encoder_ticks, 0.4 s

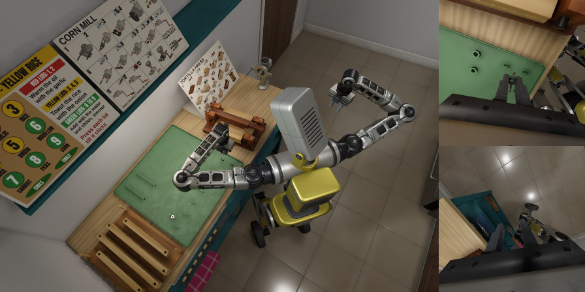R joints 100 81 -73 124 -72 111 -68, 311 -330 217, 0 1 -100, -91 -42 0, 34. L joints 90 79 -86 134 -87 94 12, 306 288 110, 0 1 -100, -68 -73 0, 15. Torso joints 395. Base. Camera -319 384 1279, 50 -6 -87, -28 -95 -9
3182,2968,1223,3462,1224,3309,1277,34,3075,2945,1074,3573,1060,3116,2186,15,395,0,0,2048

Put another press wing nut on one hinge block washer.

3183,2968,1224,3461,1225,3310,1277,34,3128,2698,1057,3527,1101,3116,2199,0,395,0,0,2048
